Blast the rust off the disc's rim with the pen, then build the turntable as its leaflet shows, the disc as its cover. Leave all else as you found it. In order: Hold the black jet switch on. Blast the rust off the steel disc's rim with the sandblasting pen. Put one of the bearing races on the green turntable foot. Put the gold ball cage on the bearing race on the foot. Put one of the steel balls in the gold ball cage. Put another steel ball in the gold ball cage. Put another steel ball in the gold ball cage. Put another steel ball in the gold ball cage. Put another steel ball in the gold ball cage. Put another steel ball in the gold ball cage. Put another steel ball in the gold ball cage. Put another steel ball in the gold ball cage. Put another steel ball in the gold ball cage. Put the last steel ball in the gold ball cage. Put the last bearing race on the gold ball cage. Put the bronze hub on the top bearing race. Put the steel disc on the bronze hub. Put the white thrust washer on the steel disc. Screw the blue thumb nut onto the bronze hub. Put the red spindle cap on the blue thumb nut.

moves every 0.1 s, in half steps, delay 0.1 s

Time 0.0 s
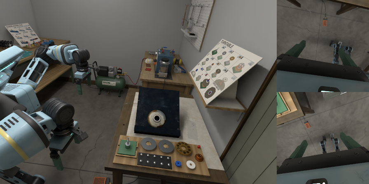C531 R443630344500600500485500401110e398590283 L425620452500600500484500401110e357579484

hold
R500496500 L500496500
R500486500e504502501 L500486500e502494502
R498474500e506496501 L498474500e501482504
R498464500e504486503 L498464500e499470504
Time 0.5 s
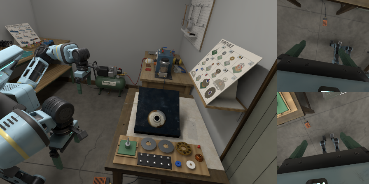C531 R443628344500600500485500401110e398590283 L425617452500600500484500401110e357579485

R498454500e501476506 L498456500e500464502
R500446500500500498500e499472508 L500446500500500498500e500458498
R500452500e499470508 L500452500e498458498
R500458500e497468508 L500458500e498460498
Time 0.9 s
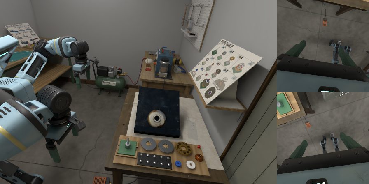C531 R442617344501600500485500401110e398585284 L425607452501600500484500401110e357571485

R500462500e497470508 L500462500e500462500
R500462502e497468508 L500462500e500462500
R500462500e497468506 L500462500e500462500
R500460498e497466506 L500460502e498460498
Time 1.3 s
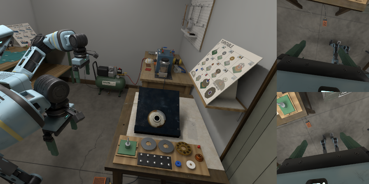C531 R442609344501600500485500401110e398578285 L425598452501600500484500401110e356563484

R500460500e497466506 L500460500e498460498
R500460500e497464508 L500460500e498460498
R500462500e495466505 L500462500e498460500
R500462500e495464505 L500462500e498460500
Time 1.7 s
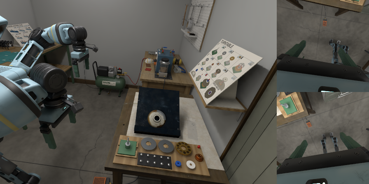C531 R442600344501600500485500401110e397571286 L425590452501600500484500401110e356554484

R500462500e495464507 L500460500e498458500
R500460500e495464507 L500460500e498456500
R500456500e492460509 L500458500e498454500
R500458500e492460509 L502458500e498452498
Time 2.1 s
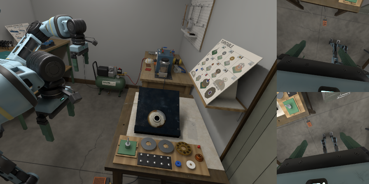C531 R442591344501600500485500401110e396563287 L424581452501600500484500401110e356545484

R500466500e492464509 L502464500e498454498
R502478500e493470507 L502476500e500460500
R502492498500500502500e497486506 L502490500500500502500e504476503
R502502498 L502502498
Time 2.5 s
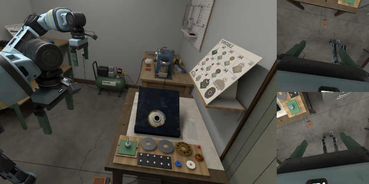C531 R442585344501600500485500401110e394555289 L425574452501600500484500401110e355535483

R502506500
hold
L498494502
hold
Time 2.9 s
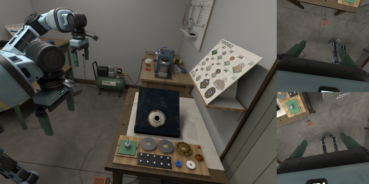C531 R443586344500600500485500401110e394556289 L425575452500600500484500401110e356534484

L500498500
B500503500
B501508501
B502512502
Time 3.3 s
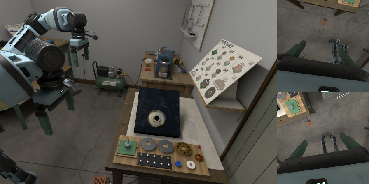C531 R443585345500600500485500401110e394555290 L425575452500600500484500401110e356534484

B503516502
B503520502
B504524503
B504527503
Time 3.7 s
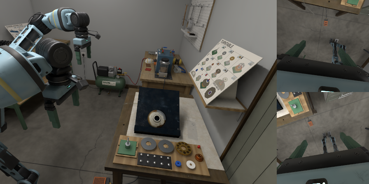C531 R445585353500600500486500401110e397555296 L427575460500600500485500401110e357534491

B504530503
B505533504
B505535504
B505537504
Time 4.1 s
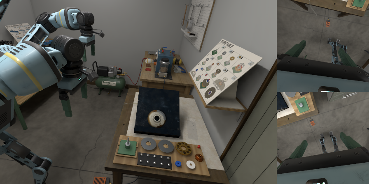C531 R449585367500600500487500401110e401555310 L430575475500600500486500401110e360534503

B505538505
B506538505
B506538505
B506538504
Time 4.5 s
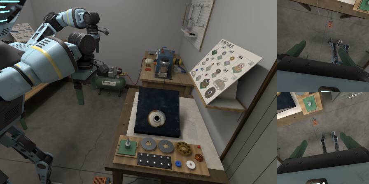C531 R454585385500600500488500401110e406555326 L433575492500600500487500401110e363534520

B505537504
B505535504
B505533504
B505531504
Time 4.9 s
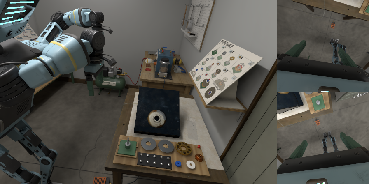C531 R458585402500600500490500401110e412555343 L436575509500600500489500401110e365534536

B504528503
B504525503
B503522503
B502518502
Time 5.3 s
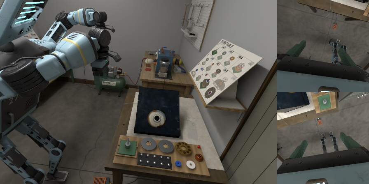C531 R462585415500600500491500400110e416555356 L438575522500600500490500401110e367534548

B502514501
B502509501
B501505501
hold
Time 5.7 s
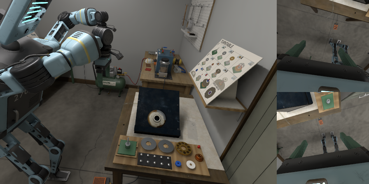C531 R463585421500600500491500400110e417555363 L439575528500600500490500401110e368534555

B500502500
B501504500
B502506500
B503509501
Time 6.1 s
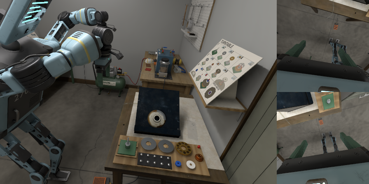C531 R463585422501600500491500400110e418555364 L439574528501600500490500400110e368534556

B504512501
B505514501
B505515501
B505517501
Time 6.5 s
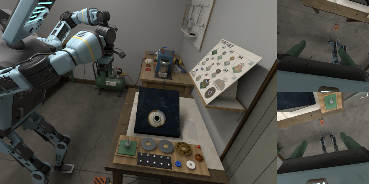C531 R465585427501600500491500400110e420555369 L441575534500600500490500400110e370534560

B506519501
B507522501
B507524502
B508525502
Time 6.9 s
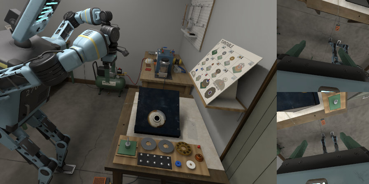C531 R468585435501600500492500400110e423555377 L444574541501600500491500400110e373534568

B509526502
B509528501
B509530502
B510532502
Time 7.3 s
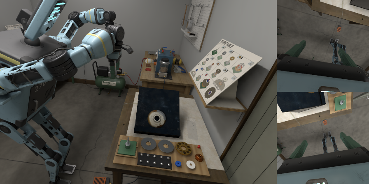C531 R474585448500600500492500400110e428555388 L449574554500600500491500400110e377534580

B511533502
B511535502
B511536502
B511537502
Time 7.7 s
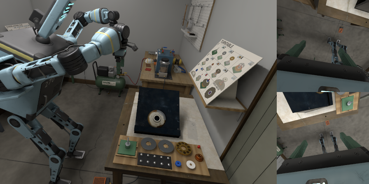C531 R480585463500600500493500400110e435555403 L454575569500600500492500400110e382534594

B512537503
B512538503
B512539502
R500500500 B513540502
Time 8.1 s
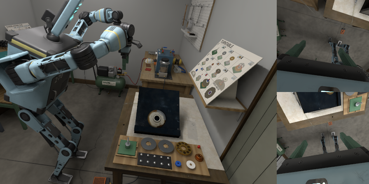C531 R486585480500600500494500400110e441555419 L459575586500600500493500400110e387534610

B513540503
B513540503
B513541502
B513541502
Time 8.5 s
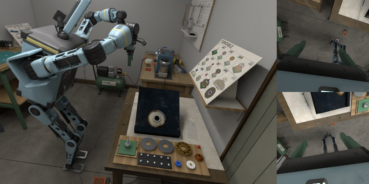C531 R493585498500600500494500400110e449555437 L466575604500600500493500400110e393534627

B513541503
B512541503
B512540503
B513540502
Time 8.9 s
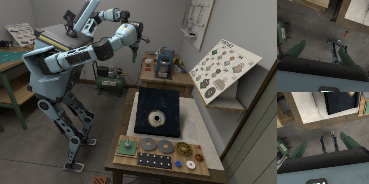C531 R499585516500600500495500400110e456555455 L471575622500600500494500400110e399534644

B513539502
B512539502
B512538503
B512537503
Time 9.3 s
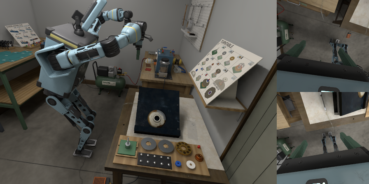C531 R506585534500600500496500400110e462555472 L477575639500600500495500400110e404534661

B511536503
B511535502
B511534502
B510533502
